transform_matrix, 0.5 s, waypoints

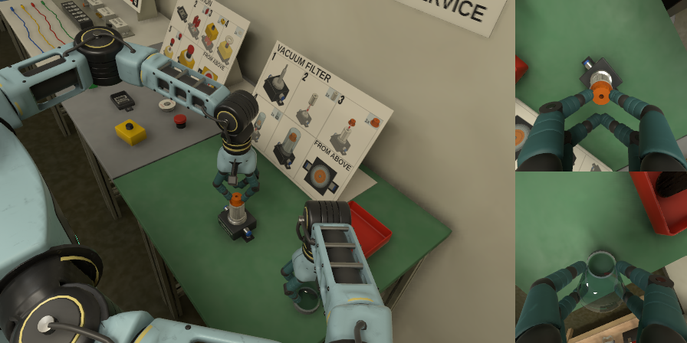R 443 -266 61, 0 0 -100, 80 -59 0, 38, tips 19 -27 131, 19 28 131, -19 27 131, -19 -27 131. L 474 -2 112, -1 0 -100, -70 72 0, 17, tips 18 17 130, 19 -17 131, -19 -6 127, -19 5 127. Base. Camera 105 -465 762, 48 52 -71, 75 -66 2
right matrix: 0.593 0.805 -0.003 0.443 0.805 -0.593 0.001 -0.266 -0.001 -0.003 -1.000 0.061; gripper: 0.038; thumb: 0.019 -0.027 0.131; index: 0.019 0.028 0.131; middle: -0.019 0.027 0.131; ring: -0.019 -0.027 0.131
left matrix: -0.719 -0.695 -0.006 0.474 -0.695 0.719 -0.001 -0.002 0.004 0.003 -1.000 0.112; gripper: 0.017; thumb: 0.018 0.017 0.130; index: 0.019 -0.017 0.131; middle: -0.019 -0.006 0.127; ring: -0.019 0.005 0.127
base: 0.000 0.000 0.000

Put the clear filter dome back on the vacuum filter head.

right matrix: 0.593 0.805 -0.003 0.443 0.805 -0.593 0.001 -0.266 -0.001 -0.004 -1.000 0.061; gripper: 0.023; thumb: 0.019 -0.019 0.129; index: 0.019 0.015 0.127; middle: -0.019 0.015 0.127; ring: -0.019 -0.016 0.128
left matrix: -0.070 -0.998 -0.006 0.461 -0.998 0.070 -0.003 0.004 0.003 0.005 -1.000 0.111; gripper: 0.034; thumb: 0.018 0.025 0.131; index: 0.019 -0.025 0.131; middle: -0.019 -0.022 0.130; ring: -0.019 0.022 0.130
